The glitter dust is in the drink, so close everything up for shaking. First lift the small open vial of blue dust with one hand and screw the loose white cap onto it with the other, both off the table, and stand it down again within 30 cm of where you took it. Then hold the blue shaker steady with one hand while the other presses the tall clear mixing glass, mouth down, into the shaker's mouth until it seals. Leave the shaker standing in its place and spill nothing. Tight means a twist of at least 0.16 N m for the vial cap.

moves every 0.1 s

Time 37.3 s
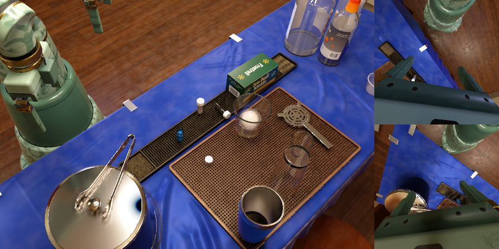C554 R426641360501600500505500600110e375553321 L442644439500600500506500600110e400588497

hold
Le504499503
Le510498507
Le515497510
R508499498500500497500 L507503500
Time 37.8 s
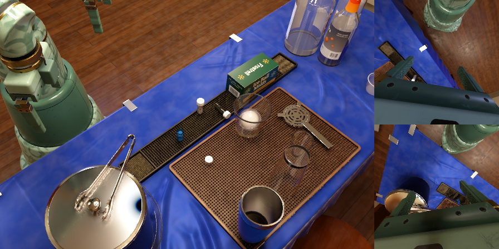C554 R426641360501600500505500600110e375553321 L442644439500600501506499600110e403588499

R519499495500500494500 L518508499
R532500491499500490500 L530514498
R543500487499500487500 L540520497
R549499485499500485500 L546523497
R552499485499500483500 L547523496e539473477
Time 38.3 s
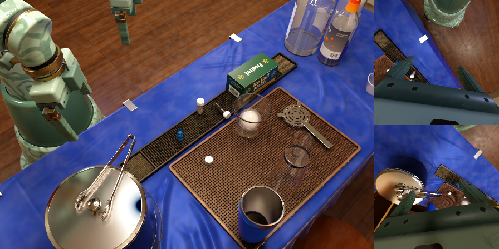C554 R446641354521598498505501600110e378555322 L461653438499600501506499600110e416581494

R552499486499500483500 L541519497
R551498485499500483500 L532514499
R551498485499500483500 L518508499
R551497485499500483500
R550497486499500483500 L501500500
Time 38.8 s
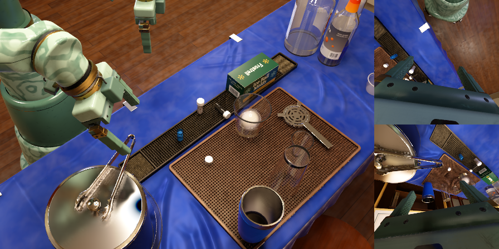C554 R473640347549587497505500600110e383561327 L472658437500600501506499600110e427571483

R549497486498500484500
R542497488499500486500
R532498491499500489500
R519499495499500493500
R507499498
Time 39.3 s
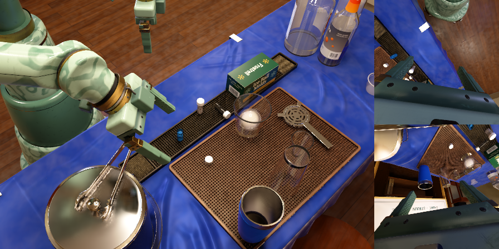C554 R489639342564576496505501600110e390566333 L472659437500600501506499600110e427571483

hold
hold
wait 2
R500499501
Re500502497 L500499500e500506505
R500499500 Le500511507
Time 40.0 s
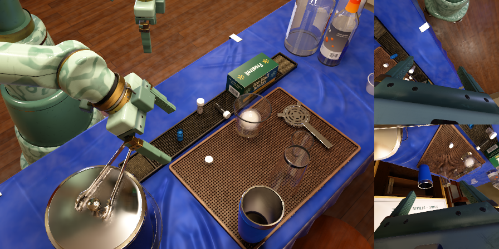C554 R489639342565576496505501600110e389566333 L472658437500600501506499600110e427571483

Re498505495 Le499513508
Re498505496 Le499513507
Re498506495 Le499515508
R500499500e498507494 L499499500e499516508
Re498507494 Le500518508
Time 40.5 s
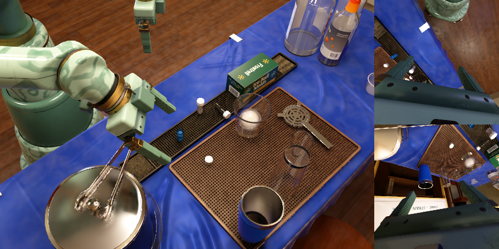C554 R489639342564576496505501600110e389570330 L472658437500600501506499600110e426579488

Re498508493 L500499501e500519508
Re498509492 Le500521507
Re498510492 Le500521506
R500499500e498510492 Le500522505
Re499510492 L500499500e500523505
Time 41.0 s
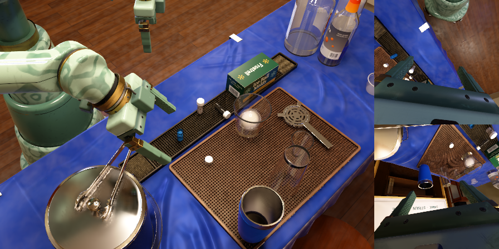C554 R489639342564576496505501600110e388574326 L472658437500600501506499600110e426590491

R501498500e499511492 Le500524504
Re499511492 Le501523503
Re499510492 Le501522502
R500500500e499510492 Le501522501
Re500510492 Le501522501
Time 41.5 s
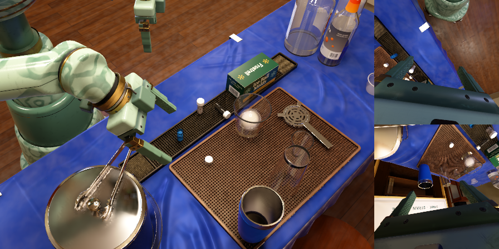C554 R489639342564576496505501600110e387580322 L472658437500600500506500600110e426602493

R500499500501501499500e500510493 Le501522500
Re500509493 Le501522499
R500500500500500500500e501509493 Le501522498
Re501510494 Le502522498
Re501510494 L500500501e502522497
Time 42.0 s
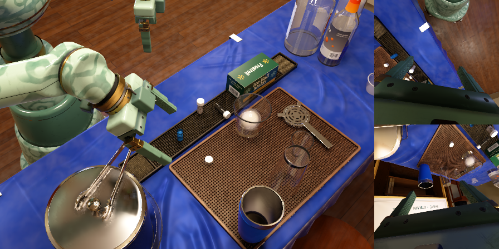C554 R489639342565576496505501600110e387585318 L472658437500600500506500600110e427614493

Re501509494 Le502522496
Re501509494 Le501522494
R500499500e501509494 Le502521493
Re501509495 L499500500e502521493
R501499500e502509495 Le503520493
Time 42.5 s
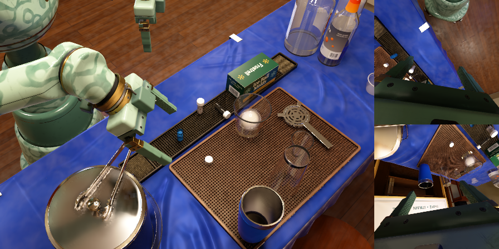C554 R489639342565576496505501600110e388590315 L472658437500600500506500600110e428625490

Re502509495 L500500500e505519495
Re501509495 Le517514505
R500500500e501507496 Le524507514
Re501506497 Le524502515
Re501505498 Le518501512
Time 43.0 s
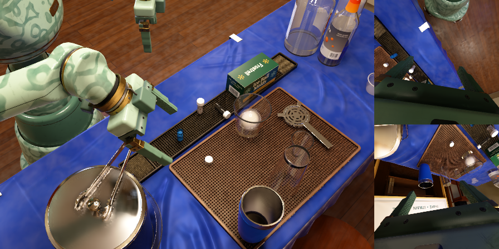C554 R490639342565576496505501600110e389594313 L472658437500600501506499600110e436631493

Re501505498 Le515501509
L499501500e512501507
R500501500 Le509501505
hold
hold
